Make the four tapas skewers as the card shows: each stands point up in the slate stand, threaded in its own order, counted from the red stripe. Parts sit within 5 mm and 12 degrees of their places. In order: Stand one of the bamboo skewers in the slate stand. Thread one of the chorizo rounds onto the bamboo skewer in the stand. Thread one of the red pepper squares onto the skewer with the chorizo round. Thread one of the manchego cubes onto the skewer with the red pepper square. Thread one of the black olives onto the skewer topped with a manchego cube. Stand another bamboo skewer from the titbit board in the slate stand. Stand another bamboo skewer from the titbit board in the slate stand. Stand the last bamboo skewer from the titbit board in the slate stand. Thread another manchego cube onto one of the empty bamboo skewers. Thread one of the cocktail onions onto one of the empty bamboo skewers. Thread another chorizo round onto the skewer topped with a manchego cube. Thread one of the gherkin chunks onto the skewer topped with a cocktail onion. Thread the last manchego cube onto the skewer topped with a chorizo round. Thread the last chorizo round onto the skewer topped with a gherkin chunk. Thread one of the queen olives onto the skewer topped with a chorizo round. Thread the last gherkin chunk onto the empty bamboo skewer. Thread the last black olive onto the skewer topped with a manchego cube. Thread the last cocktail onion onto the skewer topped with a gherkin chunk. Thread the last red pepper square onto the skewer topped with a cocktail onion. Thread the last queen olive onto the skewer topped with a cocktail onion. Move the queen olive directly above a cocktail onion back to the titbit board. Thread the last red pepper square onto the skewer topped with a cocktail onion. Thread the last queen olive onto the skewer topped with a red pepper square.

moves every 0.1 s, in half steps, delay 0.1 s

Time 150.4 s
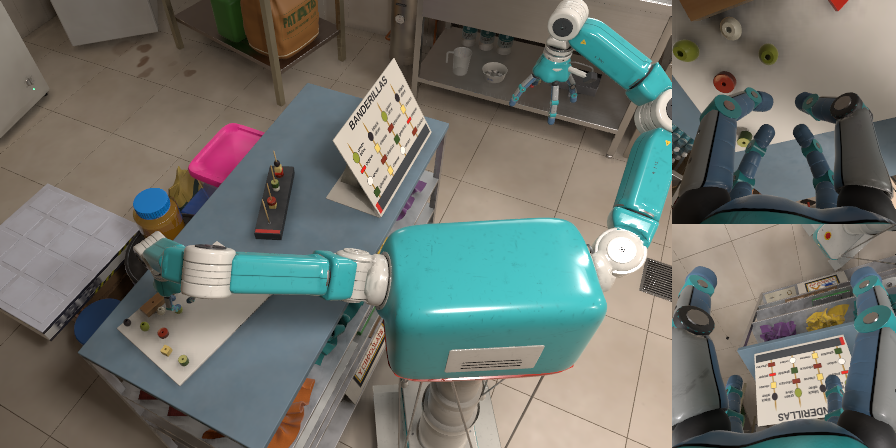C551 R621714521500600499400500496126t500427623i572500623m500572623r428500623e671694481 L388796426500600500519500598030t500522623i522500624m500479623r479500623e438703393

L458520408
L463524420500502500500
L471528437500502500500
L482528458
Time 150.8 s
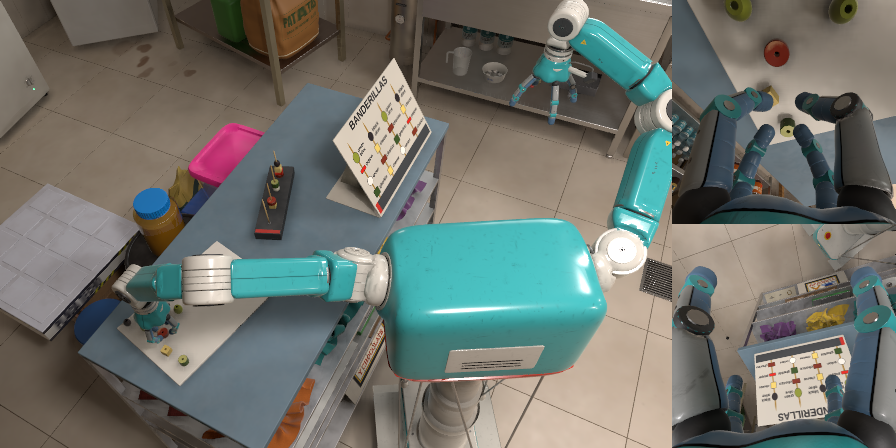C551 R620714520500600499400500496126t500427623i572500623m500572623r428500623e671694481 L382802412500600501520499598030t500522623i522500624m500479623r479500623e437707391

L491524479
L496516493
hold
L501498498
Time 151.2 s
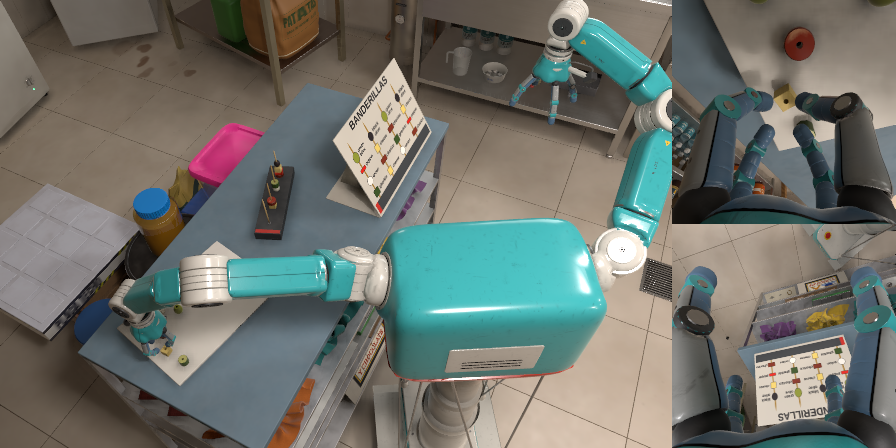C551 R620714521500600499400500496126t500427623i572500623m500572623r428500623e671694481 L380806409500600500520500598030t500522623i522500624m500479623r479500623e436709392

hold
hold
L502514499
L507532498
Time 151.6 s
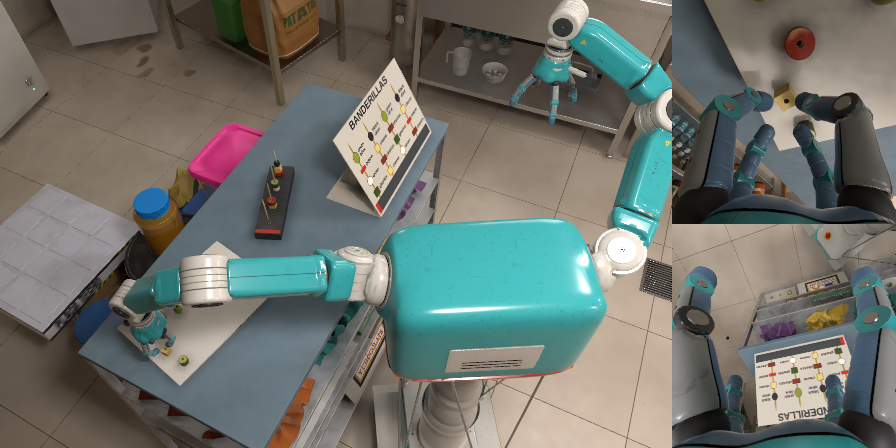C551 R621714521500600499400500496126t500427623i572500623m500572623r428500623e671694481 L381807409500600500520500598030t500522623i522500624m500479623r479500623e435709393

L507538498
L502534499t500496500i495500500m500504500r505500500
L500526500t500495500i494500500m500505500r506500500
L500516500t500495500i494500500
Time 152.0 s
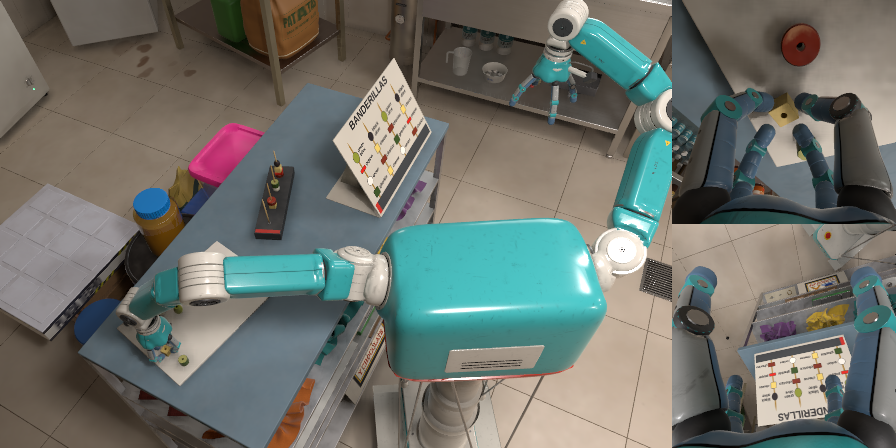C551 R621714521500600499400500496126t500427623i572500623m500572623r428500623e671694481 L381815409500600500520500598025t500519623i519500624m500481623r482500624e433712396

L501506498t500495500i494500499m500505500r506500499
Lt500495500i494500499m500505500r506500499
Lt500495500i499500499m500505500r501500500
Lt500497499i494500498m500504498r505500498
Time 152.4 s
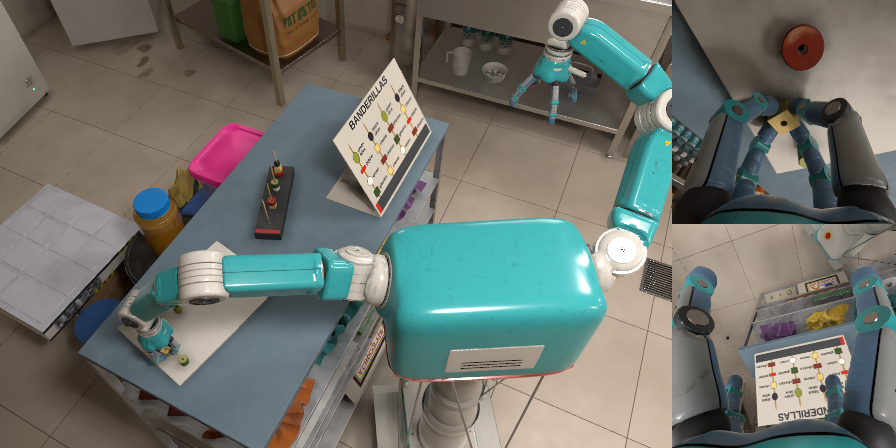C551 R621714521500600499400500496126t500427623i572500623m500572623r428500623e671694481 L381816409500600500520500598018t500515624i516500624m500484624r484500624e433713397

Lt500493496i488500494m500510494r512500494
Lt500489493i482500490m500516490r518500490
Li482500490m500516491
L502498501
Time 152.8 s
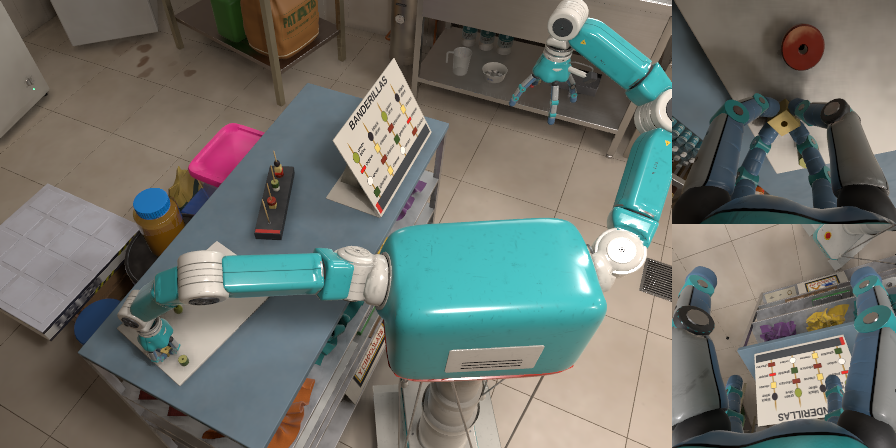C551 R621714521500600499400500496126t500427623i572500623m500572623r428500623e671694481 L381816408500600500520500598015t500514623i514500623m500486622r486500623e433713397

Li483500491
L500498500
hold
hold
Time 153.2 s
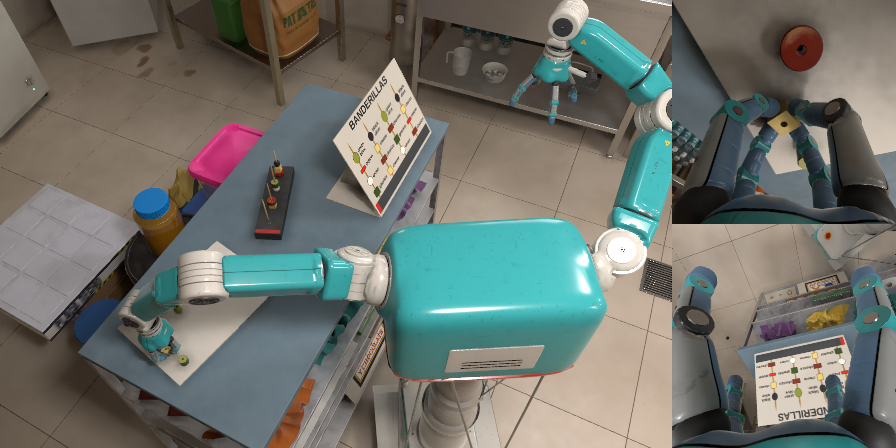C551 R621714521500600499400500496126t500427623i572500623m500572623r428500623e671694481 L382816409500600500520500598015t500514623i514500623m500486622r486500623e433713397

L501474498
L503450503
L513430522
L525426548500498500500
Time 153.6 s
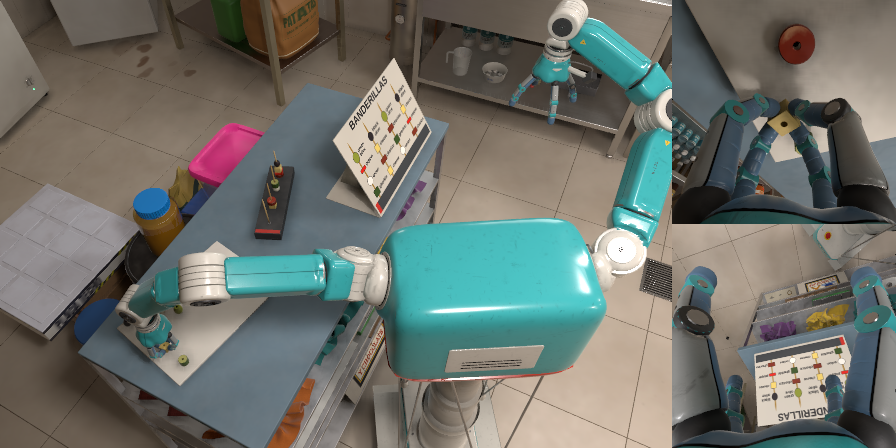C551 R621714520500600499400500496126t500427623i572500623m500572623r428500623e671694481 L383808411500600500520500598015t500514623i514500623m500486622r486500623e436708393

L537440572500496500500
L547460589500496500500
L550470596501494498500
L549472597501494498500
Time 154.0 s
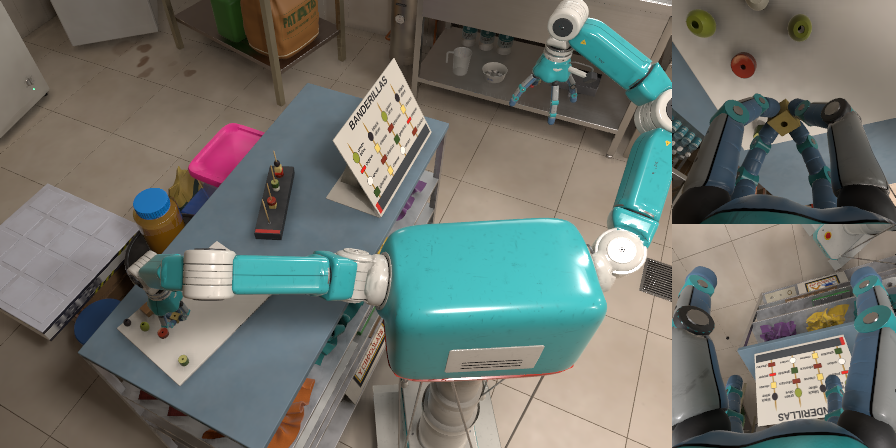C551 R621714521500600499400500496126t500427623i572500623m500572623r428500623e671694481 L392798429500600500517500599015t500514623i514500623m500486622r486500623e439702393

L551474598501496498500
L551474598500496500500
L551472596500494500500e486512521
L551472596501494498500
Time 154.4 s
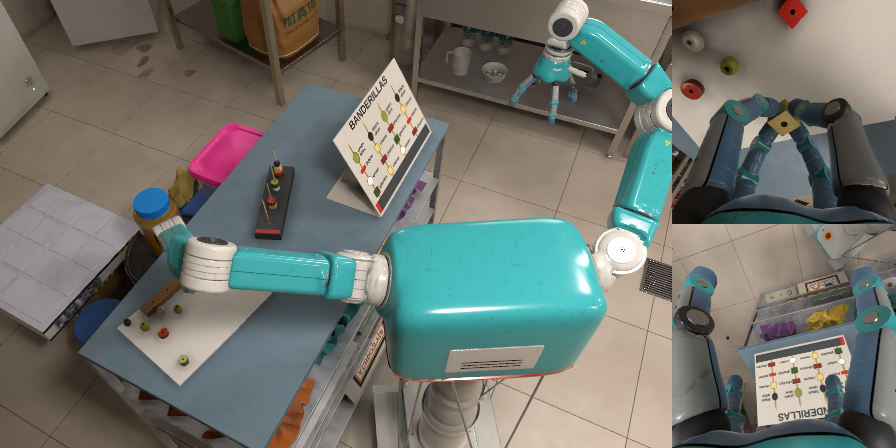C551 R621714521500600499400500496126t500427623i572500623m500572623r428500623e671694481 L403793450500600500513500599015t500514623i514500623m500486622r486500623e437703398

L549472597501496498500
L550472596501496498500
L550472596500496500500
L551472596500494500500
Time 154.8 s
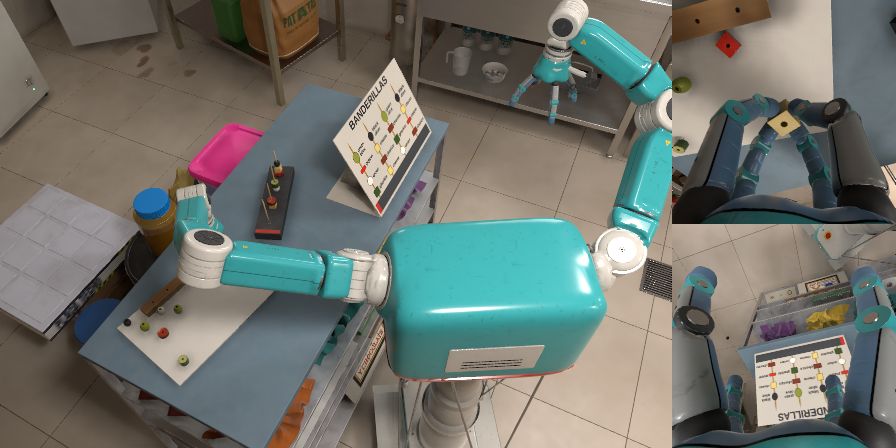C551 R621714521500600499400500496126t500427623i572500623m500572623r428500623e671694481 L415787474500600500510500600015t500514623i514500623m500486622r486500623e433709406

L550472596
L549472597500496500500
L550472596500496500500
L550472596500494500500
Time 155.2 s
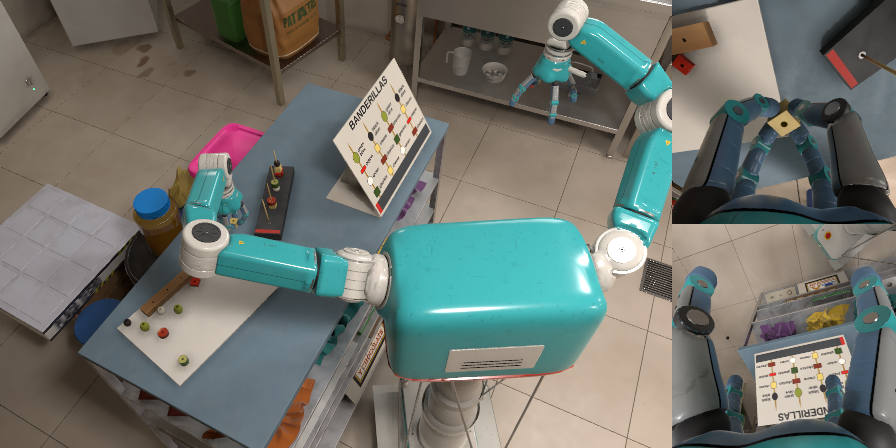C551 R620714521500600499400500496126t500427623i572500623m500572623r428500623e672694481 L424782493500600500507500600015t500514623i514500623m500486622r486500623e428719421

L550472596
L550472596500496500500
L547472591502496501500
L543476581502496501500e528514584
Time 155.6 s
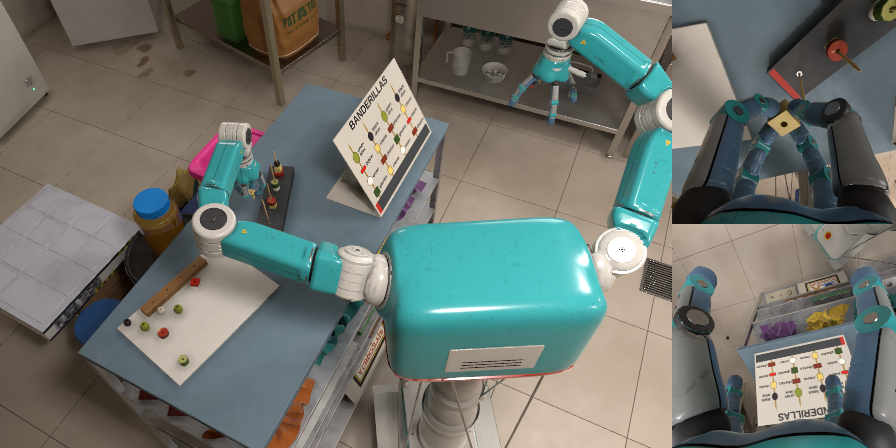C551 R620714521500600499400500496126t500427623i572500623m500572623r428500623e672694481 L434777514500600500503500600015t500514623i514500623m500486622r486500623e431729442

L535480563
L527482546500498500500
L515488529
L510492517
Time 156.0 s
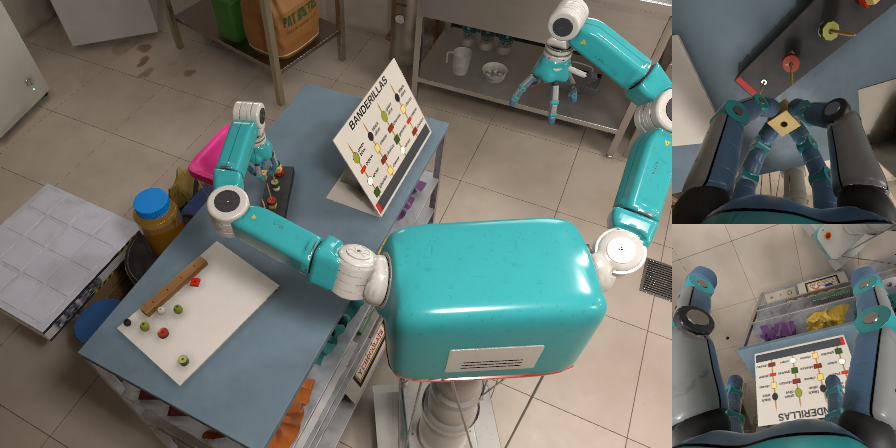C551 R621714521500600499400500496126t500427623i572500623m500572623r428500623e671694481 L440774525500600500501500600015t500514623i514500623m500486622r486500623e436730453

L504494507
hold
hold
hold
hold
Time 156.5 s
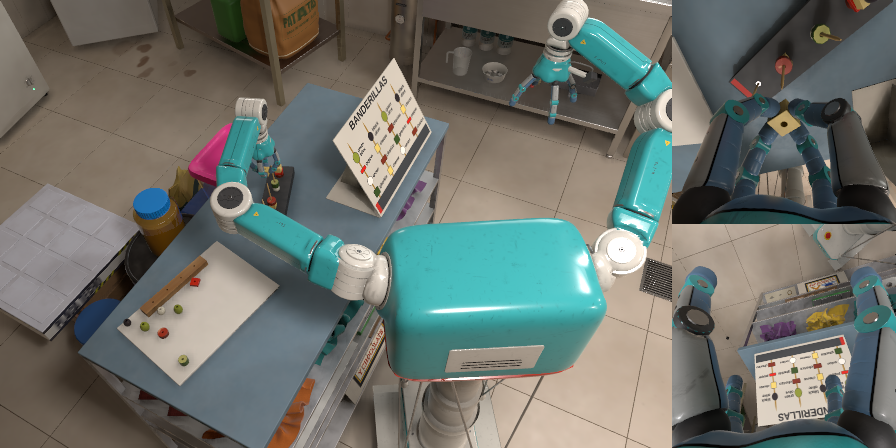C551 R620714521500600499400500496126t500427623i572500623m500572623r428500623e671694481 L441774526500600500501500600015t500514623i514500623m500486622r486500623e437730455

hold
L499496498
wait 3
L499508498
L496522499
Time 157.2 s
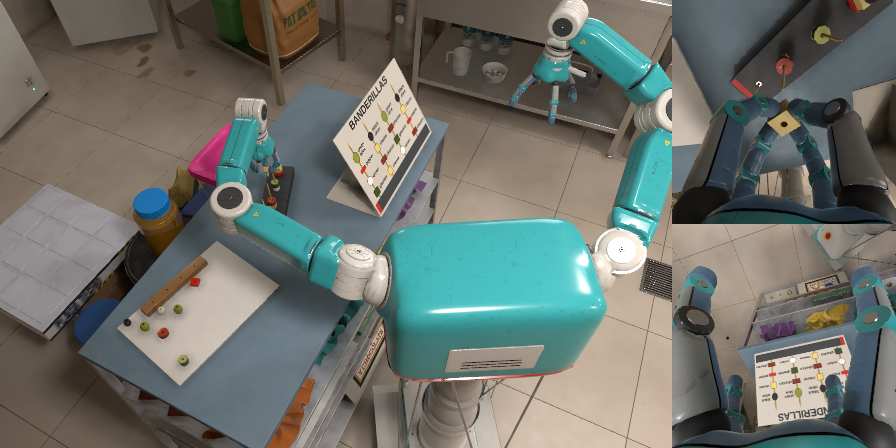C551 R621714521500600499400500496126t500427623i572500623m500572623r428500623e671694481 L440774526500600500501500600015t500514623i514500623m500486622r486500623e436730454

L496534499
L498536499
L499530498
L501522498
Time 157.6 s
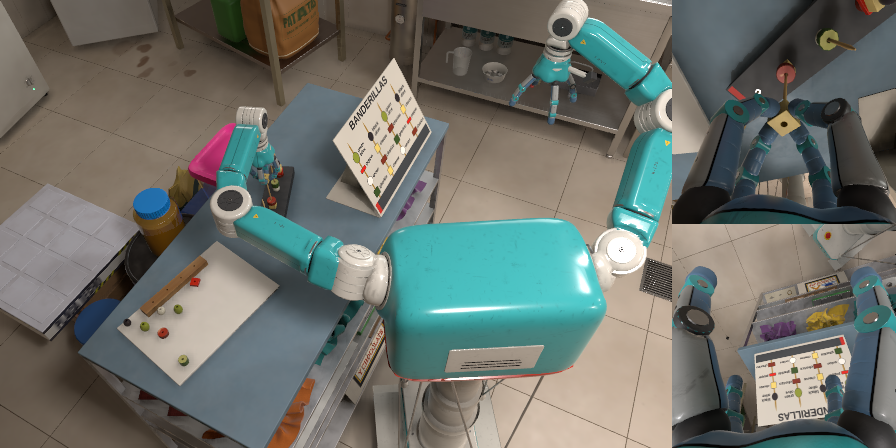C551 R620714521500600499400500496126t500427623i572500623m500572623r428500623e671694481 L440782526500600500501500600015t500514623i514500623m500486622r486500623e436733454

L501520498
L501524498
L500530500
L502538501
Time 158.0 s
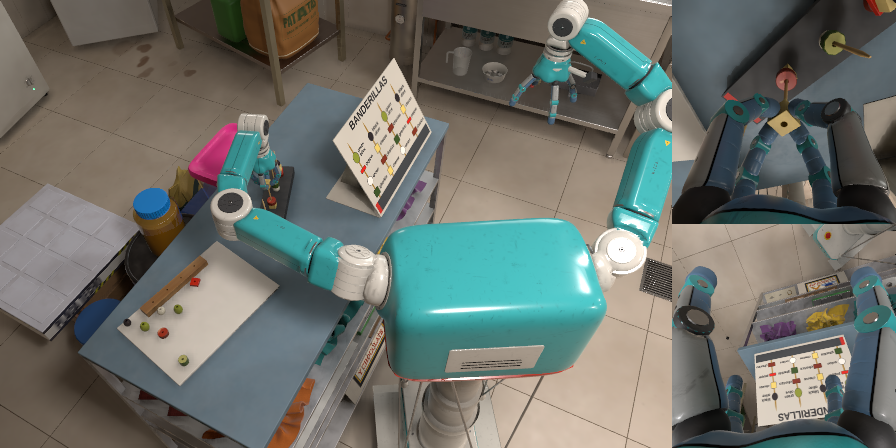C551 R621714521500600499400500496126t500427623i572500623m500572623r428500623e671694481 L440790526500600500501500600015t500514623i514500623m500486622r486500623e436736454

L502542501
L502542501t500492496i487500494m500511495r513500493
L500542500t500497499i496500498m500504498r505500498
L500538500t500501500i501500500m500499500r499500500
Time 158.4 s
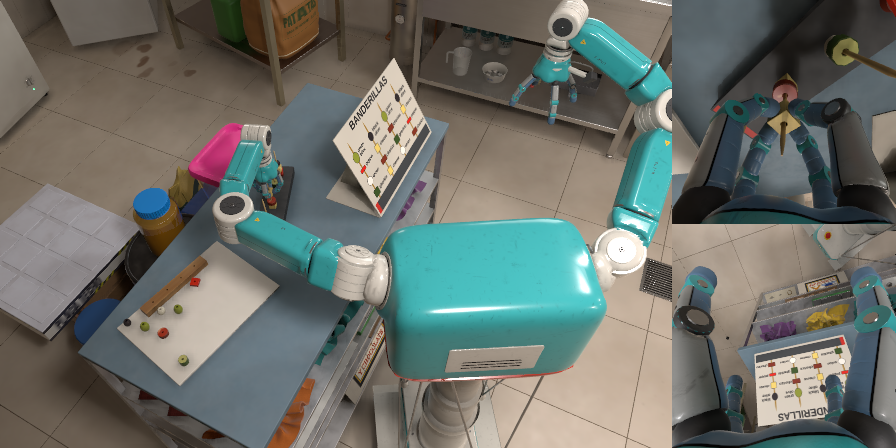C551 R621714521500600499400500496126t500427623i572500623m500572623r428500623e671694481 L440800527500600500501500600017t500515623i515500623m500485623r485500623e436740455

L501526498t500502500i502500500m500498500r498500500
L502512499t500503500i503500500m500497500r497500500
hold
Lr498500500
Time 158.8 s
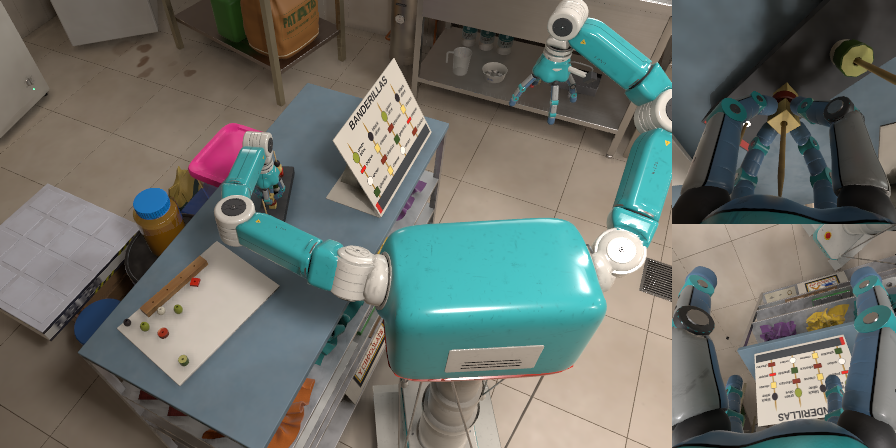C551 R621714521500600499400500496126t500427623i572500623m500572623r428500623e671694481 L440803527500600500501500600023t500518623i518500623m500482623r482500623e436742455

Lt500501500i502500500r498500500
Lt500501500m500499500
L499492498t500501500
L499472498t500501500
L501448498
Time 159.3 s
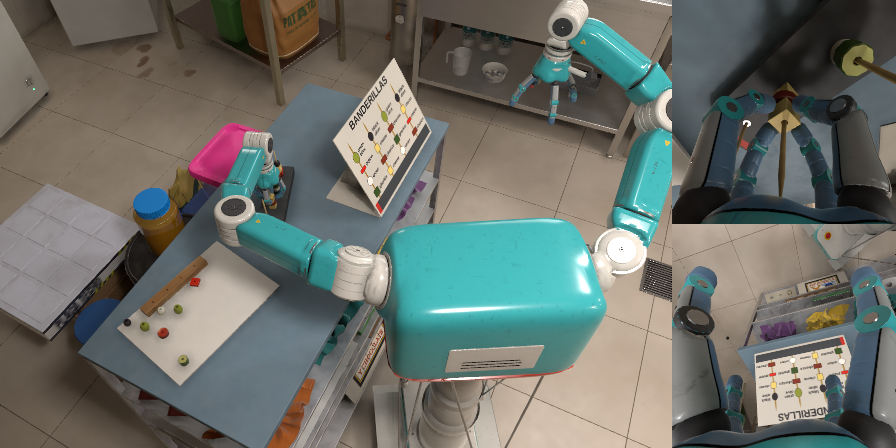C551 R620714521500600499400500496126t500427623i572500623m500572623r428500623e671694481 L440799527500600500501500600025t500519623i519500623m500481623r481500623e436741455

L501418498
L498400493
L483412471500498500500
L467440444500494500500t500501500i501500500m500498500r499500500
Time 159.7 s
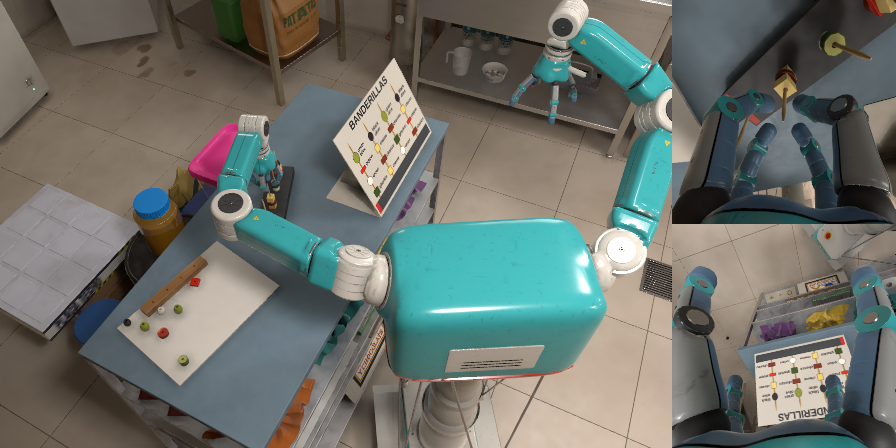C551 R621715521500600499400500496126t500427623i572500623m500572623r428500623e671694481 L439783524500600500501500600025t500519623i519500623m500481623r481500623e435733452

L450474421500494500500
L444498407500494500500t500502500i502500500r498500500
L442510404500494500500
L442514404500492500500t500502500i502500500m500499500r498500500
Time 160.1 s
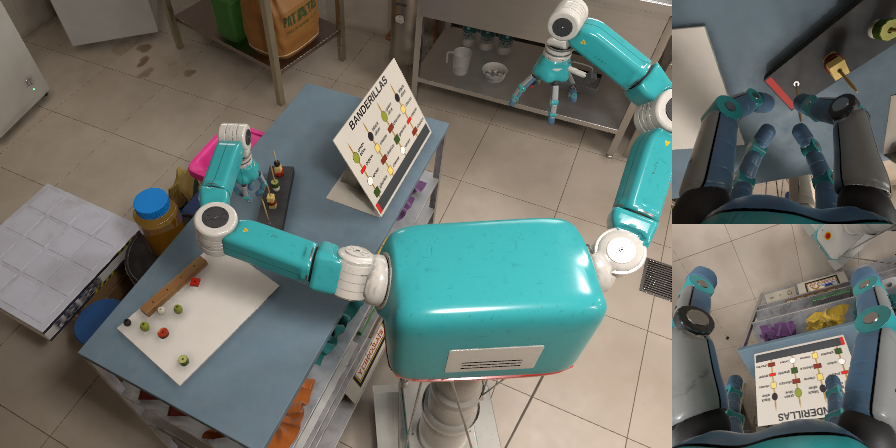C551 R620714521500600499400500496126t500427623i572500623m500572623r428500623e671694481 L427781506500600501496499600028t500521623i521500623m500479623r479500623e429727434

L440518404498492499500t500501500m500499500
L440518404500494500500t500501500m500498500r498500500
L442518404500494500500r499500500
L442518404500492500500t500501500i502500500m500498500r498500500
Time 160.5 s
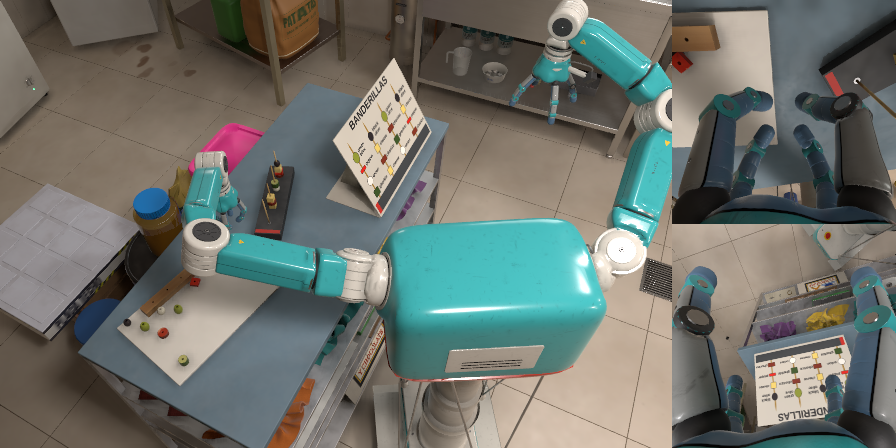C551 R620714521500600499400500496126t500427623i572500623m500572623r428500623e671694481 L415786485500600500491500600031t500522623i522500623m500478623r478500623e429717416

L442518406500492500500t500501500r499500500
L442518406500494500500t500502500m500498500r498500500
L440520406500494500500m500499500r499500500
L440520404500494500500t500502500i501500500m500498500r498500500
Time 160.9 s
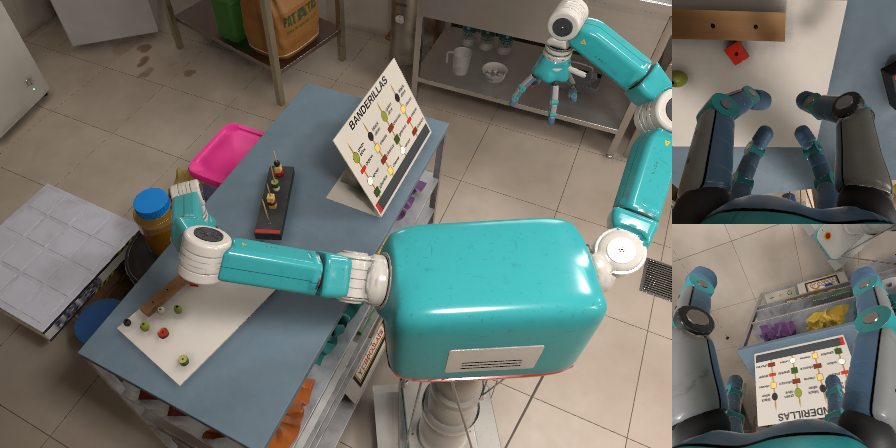C551 R621714521500600499400500496126t500427623i572500623m500572623r428500623e671694481 L401791463500600500485500599035t500524623i524500623m500476623r476500623e433708406

L442518404500494500500m500499500r499500500
L440518404500492500500i502500500m500499500r499500500e506492477
L440520406500492500500t500501500m500499500r499500500
L442520406500494500500
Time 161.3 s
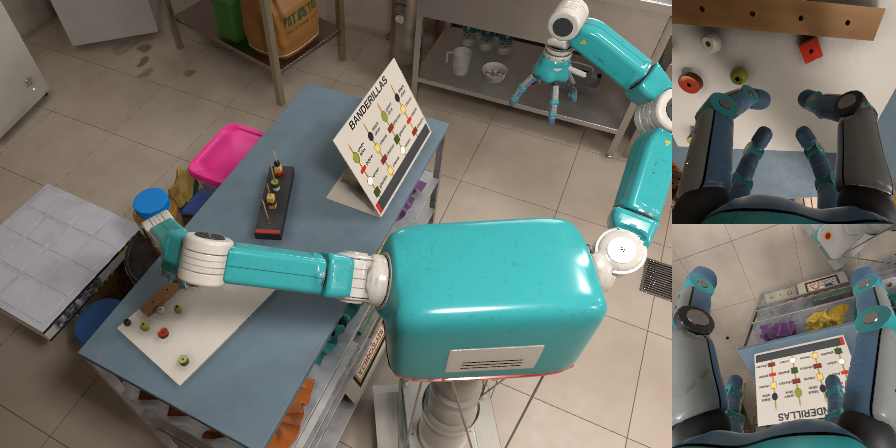C551 R620714521500600499400500496126t500427623i572500623m500572623r428500623e671694481 L388796442501600500480500598038t500526623i525500624m500475623r475500623e435706402

L444522407499494502500
L446524414499494502500
L455530426500494500500
L465534445500496500500
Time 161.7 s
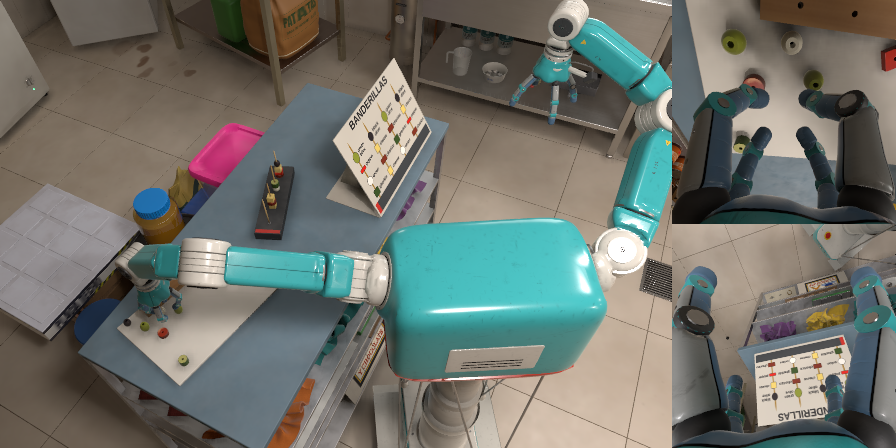C551 R621714521500600499400500496126t500427623i572500623m500572623r428500623e671694481 L378801426500600500476500597038t500526623i526500624m500474623r474500623e433708402

L479530468
L491522485
L500512494
hold
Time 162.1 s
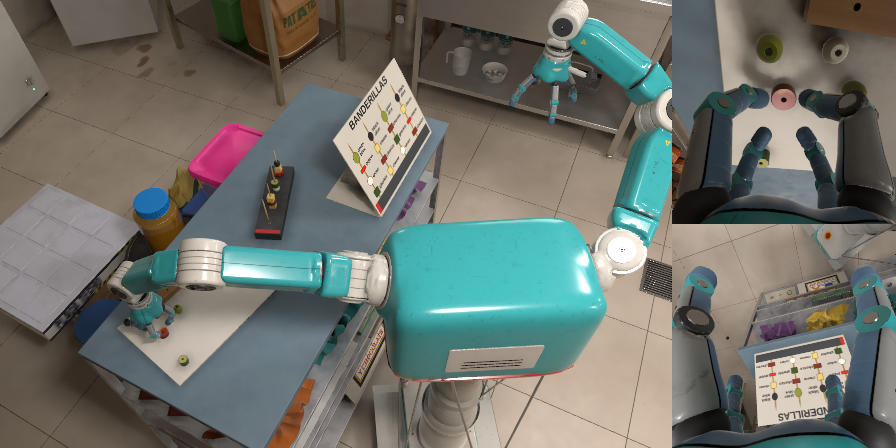C551 R621714521500600499400500496126t500427623i572500623m500572623r428500623e671694481 L376807422500600500475500597038t500526623i526500624m500474623r474500623e432712404

hold
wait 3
L500496500
hold
L500498500
